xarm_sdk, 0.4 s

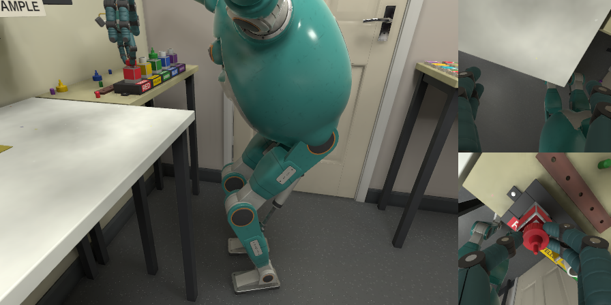R 444 -105 906, 0 -1 -100, 49 -87 1, 24, tips 0 -21 145, 12 18 146, -12 21 147. L 358 240 1016, 0 0 -100, 0 -100 0, 126, tips 0 75 145, 12 -74 147, -12 -74 147. Base. Camera 210 879 1056, -9 -88 -46, -100 10 1
right.set_servo_cartesian([444.5, -105.3, 906.2, 179.5, 0.5, 29.4])
right.set_gripper_position(159)
right.move_thumb(0.0, -21.2, 144.7)
right.move_index(11.5, 18.1, 146.1)
right.move_middle(-11.5, 20.8, 146.5)
left.set_servo_cartesian([357.5, 240.1, 1015.6, 180.0, 0.0, 0.1])
left.set_gripper_position(850)
left.move_thumb(0.0, 75.1, 145.4)
left.move_index(11.5, -74.1, 146.5)
left.move_middle(-11.5, -74.1, 146.5)
base.move(0.0, 0.0, 0.0)

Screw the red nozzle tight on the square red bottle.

right.set_servo_cartesian([445.9, -105.6, 904.9, 179.1, -0.3, -20.3])
right.set_gripper_position(55)
right.move_thumb(0.0, 11.0, 127.6)
right.move_index(11.5, -6.9, 135.1)
right.move_middle(-11.5, -7.3, 134.5)
left.set_servo_cartesian([357.5, 240.0, 1015.3, 180.0, 0.0, 0.1])
base.move(0.0, -0.1, 0.0)
